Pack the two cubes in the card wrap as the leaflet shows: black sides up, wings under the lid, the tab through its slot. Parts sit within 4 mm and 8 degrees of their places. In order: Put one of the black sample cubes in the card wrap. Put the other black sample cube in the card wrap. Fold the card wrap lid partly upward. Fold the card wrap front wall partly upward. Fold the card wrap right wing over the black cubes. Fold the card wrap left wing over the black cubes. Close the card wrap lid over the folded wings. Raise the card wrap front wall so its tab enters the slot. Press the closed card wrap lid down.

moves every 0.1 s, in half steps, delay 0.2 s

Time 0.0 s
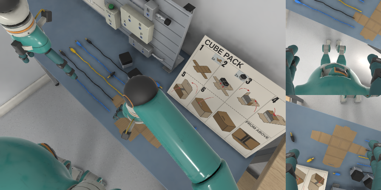C566 R500650292500600500408500539126t500425646i512574647m488574647e543606232 L437619322500600500592500461126t500575645i512426647m488426647e369584341

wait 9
R502502501t500501500i500499500m500499500
R502510508500504500500t500505500i500495500m500495500
R504524519500512500500
R508548536500522500500t500504500i500496500m500496500
R513568551500530500500t500504500i500496500m500496500
R517582560500536500500
R518588565500538500500i500499500m500499500
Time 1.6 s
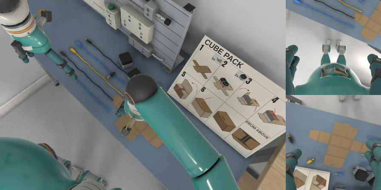C566 R501658298500600500413500549120t500431646i512568647m488568647e544607237 L437619322500600500592500461126t500575645i512426647m488426647e369584341

R518586565503538499500t500509502i500493501m500493501e499514554
R516576557503534499500t500501500i500499500m500499500e495508549
R511554542503524499500t500509502i500492501m500492501e496508537
R507534526502514501500t500496499i500503499m500503499
R503516511502508501500i500503499m500503499
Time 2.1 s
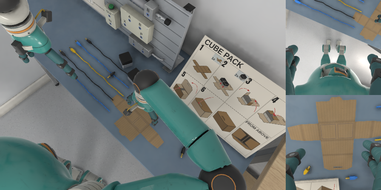C566 R505680314500600500434500575108t500437647i512562648m488562648e543610251 L437619323500600500592500461126t500575645i512426647m488426647e369584341

Rt500495498
R500500500
hold
R502506501t500506500i500496500m500496500
R500536500i500495500m500495500
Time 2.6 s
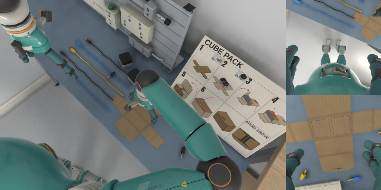C566 R506683317500600501438499578113t500434646i512565647m488565647e543611252 L437619322500600500592500461126t500575645i512426647m488426647e369584341

R500566500
R500560500502500501500i500496500m500496500
R500536500t500501500
R500520500i500499500m500499500
R500512500t500503501i500496501m500496501
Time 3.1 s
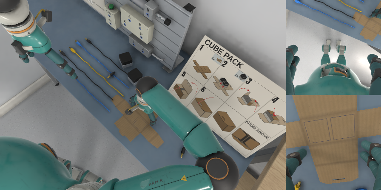C566 R506695317499600501438499578101t500440646i512559647m488559647e544615254 L437619323500600500592500461126t500575645i512426647m488426647e369584341

R500506500t500501500i500499500m500499500
Rt500504500i500496500m500496500
R502502497500498500500t500510501i500493501m500493501
R505502492t500501500i500501500m500501500
R512502484500498500500t500499500
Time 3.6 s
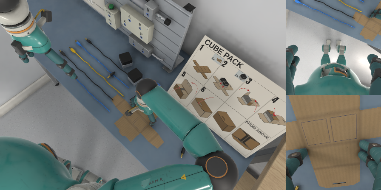C566 R506696316500600501437499578095t500443646i512555647m488555647e544616254 L437619322500600500592500461126t500575645i512426647m488426647e369584341

R518502476500496500500t500496499i500505499m500504499
R522502472500496500500t500496499m500503499
R520502472500496500500
R514502481500496500500t500499500
R509500489t500501500m500499500
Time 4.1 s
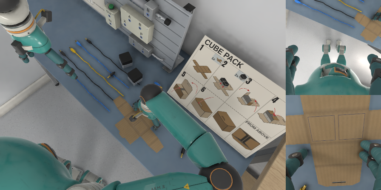C566 R511696311500600502435499576101t500441645i512559646m488559646e546617246 L437619322500600500592500461126t500575645i512426647m488426647e369584341

R506500494i500499500
hold
R500494500i500498500
R499484502t500499500
R499466502
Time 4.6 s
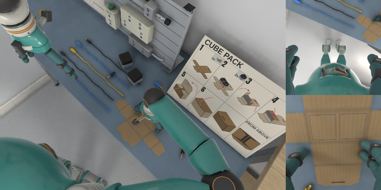C566 R512696309500600501434499575099t500442645i512558646m488558646e546617244 L437619322500600500592500461126t500575645i512426647m488426647e369584341

R500452500e496484491
R500452500e495482492
R498460499e497488493
R500476500e498492496
hold
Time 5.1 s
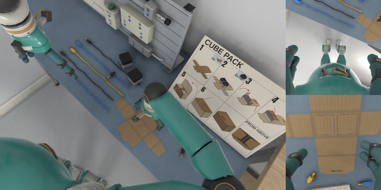C566 R512685309500600502434499575099t500441645i512557646m488558646e546613242 L437619322500600500592500461126t500575645i512426647m488426647e369584341

hold
hold
R500498507501508503500t500498500i500503500m500502500 L505508510501490498500t500492500i500508500m500509500
R498494518504520505500 L511520524500476496500t500488500i500512500m500512500
R496490533509540508500t500498500 L521538546501456491500t500489500i500511500m500511500
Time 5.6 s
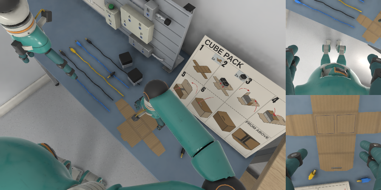C566 R512684310499600502436498577100t500441645i512558646m488558646e545613242 L438620323501600501593500464126t500573646i512428647m488428647e369584341

R495486546511556512500 L530554566502438489500t500498500i500499500m500499500
R493482557512564515500 L536566579501424487500t500495501i500504501m500504501
R491482563510566518500 L539570585499416483500t500500499i500503500m500503500e489522517
R489482564509566520500 L538572590497412482500t500498499i500503499m500503499
R488482565508564521500e493494531 L538572590496412481500t500501500i500499500m500499500
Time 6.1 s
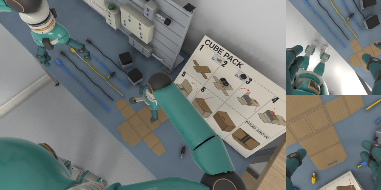C566 R510680323491599513482485597104t500439645i512560646m488560646e545612246 L446635341510599504597489523106t500562646i512438647m488439647e367590345

R485486566505562522500e491492534 L542574587494414480500t500492502i500505501m500505501
R483488565503558521500e490496539 L548574586491414480500t500499500i500501500m500501500
R481492564502554520500e489496540 L553572582488412478500t500496500i500504500m500504500
R479496564501550522500e487498544 L560572577486412477500t500491500i500508500m500508500
R474498564501546522500e486502545 L569570571486414477500t500502499i500499499m500498499
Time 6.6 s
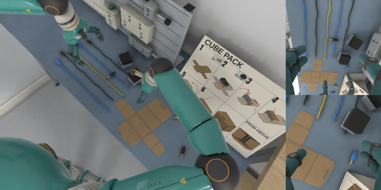C566 R505676341482595524540485590104t500439645i512560646m488560646e542611256 L458654365522597510546481587101t500559646i512441647m488442647e370598350

R474500561499544521500e484502544 L577564562483416478500
R474502557498538518500 L584554547482420477500
R477504549498530515500 L580546534482430479500i500497500
R482502536497522512500 L564528519488450485500
R489502521499514509500 L542516508492468490500
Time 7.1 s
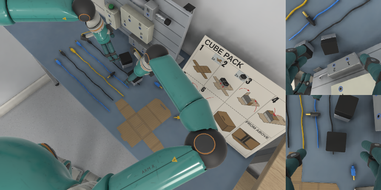C566 R497676357475592530573497569104t500439645i512560646m488560646e537612269 L478671381532594515470495595103t500561645i512441647m488440646e388609351

R494500510 L521506501
L507502500499496497500
R500500500
hold
hold
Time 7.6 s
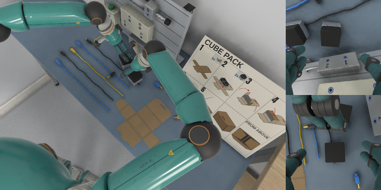C566 R495676360474591531577500564104t500439645i512560646m488560646e536612271 L484673382534593516456500590104t500561645i512440647m488440646e393612350

hold
R502516501t500510500i500491500m500491500 L503518495502502501500t500489500i500508500m500509500
R502532501t500513500i500487500m500487500 L506538490502504501500t500486500i500511500m500513500
R502542501i500487500m500487500 L506550490500506500500i500511500m500513500
R502542501t500506500i500487496m500487495 L503548495i500511500m500513500
R501544503t500503500i500487490m500487490e498510511 L501546498t500497500i500512500m500513500
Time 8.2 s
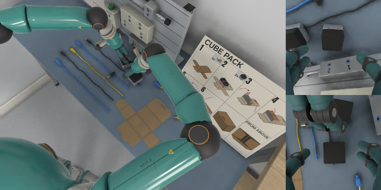C566 R496682360474591531577500564082t500450645i512549646m488549646e536615272 L485680380534593516459500591082t500549645i512449647m488451646e394615351

R500544500t500503500i500486485m500486485e498510511 L500544500t500497500i500512500m500512500
R500536500t500506496i500488488m500488489 L500536500t500494500i500512500m500512500
R500526500t500509491i500490493m500491493 L500526500t500492500i500512500m500512500
R500514500t500510488i500502500m500502500 L500512500t500491500i500512500m500505500
Rt500512487 Lt500488500i500505500m500501500
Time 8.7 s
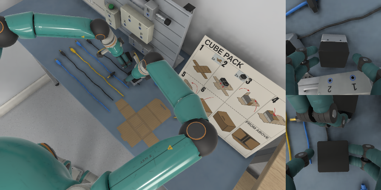C566 R496692360473591531577500564054t500458642i512530631m488530631e536618274 L485690380534593515459500591059t500543645i512466647m488468647e394619352

Rt500510492 Lt500488500i500505500m500498500
Rt500505501i500495498m500495498 Lt500499500i500502500m500502500
Rt500499507i500490496m500490496 Lt500496499i500508498m500507499
Rt500503505i500487495m500486495 Lt500490497i500513496m500512497
Rt500508501m500490496 Lt500486496i500515496m500513497
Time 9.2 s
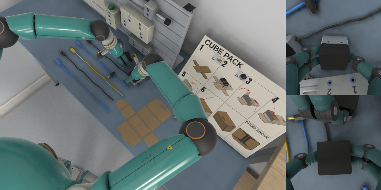C566 R496693360474591531577500564046t500467634i512531631m488531631e536618274 L485690380534593515459500591047t500535646i512471647m488470647e394620352

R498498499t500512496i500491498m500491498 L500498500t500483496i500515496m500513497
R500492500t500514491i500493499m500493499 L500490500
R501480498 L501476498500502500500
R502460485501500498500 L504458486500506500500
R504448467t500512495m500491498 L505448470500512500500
